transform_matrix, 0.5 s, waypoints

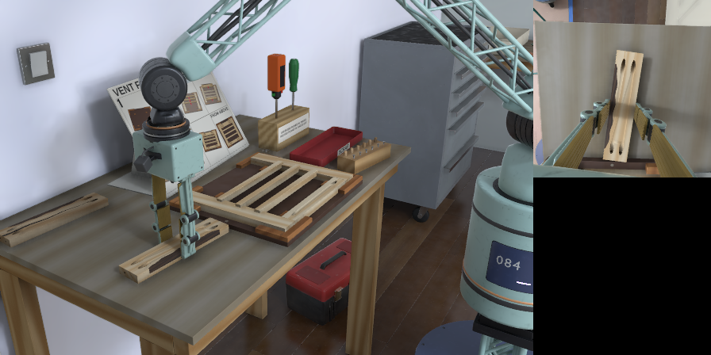R 700 -593 28, 0 0 -100, -11 -99 0, 57. Camera 1458 133 627, -77 -50 -40, -54 84 -1
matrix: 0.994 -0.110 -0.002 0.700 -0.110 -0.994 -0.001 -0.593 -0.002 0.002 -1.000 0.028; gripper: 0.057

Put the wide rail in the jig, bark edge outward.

matrix: 0.949 -0.316 -0.004 0.692 -0.316 -0.949 0.001 -0.598 -0.004 0.000 -1.000 0.078; gripper: 0.038
